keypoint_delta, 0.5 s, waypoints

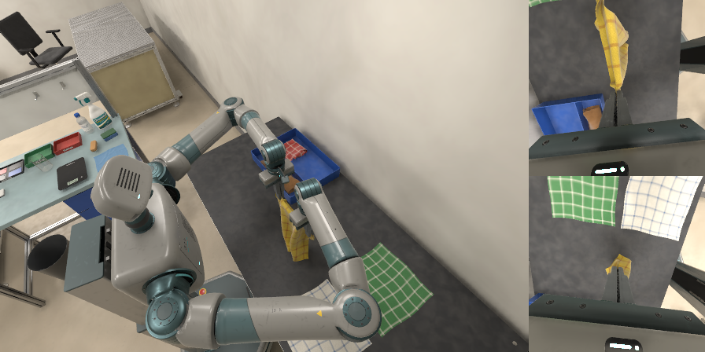R 43 925 477, 0 100 0, -86 0 -51, 2. L -59 922 652, 0 100 0, -86 0 -51, 3. Base. Camera 1150, -10 77 63, 99 13 0

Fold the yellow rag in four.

R519519525496500498504500502 L520521524495499499503499503 B500500500
